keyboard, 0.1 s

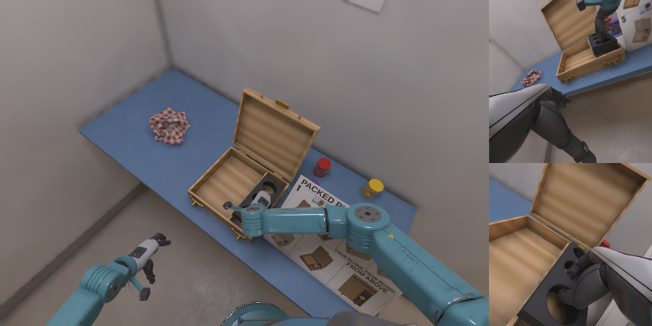R 80 841 355, -17 97 15, 62 -1 79, 17, tips 15 29 124, 21 60 125, 4 62 125. L -220 829 164, 16 98 -6, -20 -3 -98, 96, tips 15 12 123, 21 -106 124, 4 -106 125. Base. Camera 922, 5 84 54, 100 -6 0

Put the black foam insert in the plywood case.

R> d3 f1 s1 k1 l1 x15
